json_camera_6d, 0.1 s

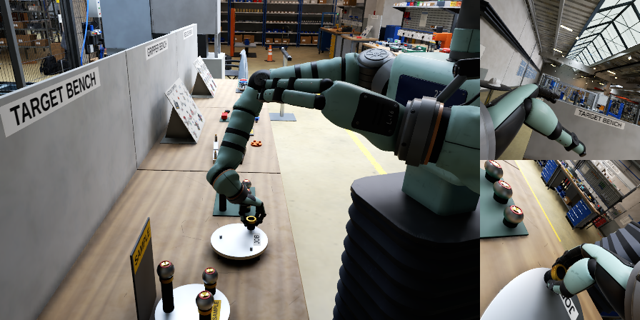R 34 192 1137, -1 92 39, 92 -14 36, 18, tips 13 24 104, 21 54 105, 5 54 105. L 72 -66 427, -47 -13 87, 85 22 49, 81, tips 13 10 103, 18 -89 104, 3 -89 105. Base. Camera 672, 2 -92 -39
{"right": {"position": [0.034, 0.192, 1.137], "rotation": [-0.388, -0.368, 0.845, 0.921, -0.141, 0.362], "gripper": 0.018, "thumb": [0.013, 0.024, 0.104], "index": [0.021, 0.054, 0.105], "middle": [0.005, 0.054, 0.105]}, "left": {"position": [0.072, -0.066, 0.427], "rotation": [0.255, -0.967, -0.009, 0.846, 0.219, 0.486], "gripper": 0.081, "thumb": [0.013, 0.010, 0.103], "index": [0.018, -0.089, 0.104], "middle": [0.003, -0.089, 0.105]}, "base": [0.000, 0.000, 0.000]}

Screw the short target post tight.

{"right": {"position": [0.035, 0.192, 1.137], "rotation": [0.112, -0.384, 0.916, 0.994, 0.057, -0.097], "gripper": 0.003, "thumb": [0.014, 0.038, 0.099], "index": [0.019, 0.047, 0.103], "middle": [0.005, 0.046, 0.102]}, "left": {"position": [0.073, -0.067, 0.427], "rotation": [0.255, -0.967, -0.010, 0.846, 0.219, 0.486], "gripper": 0.081, "thumb": [0.013, 0.010, 0.103], "index": [0.018, -0.089, 0.104], "middle": [0.003, -0.089, 0.105]}, "base": [0.000, 0.000, 0.000]}
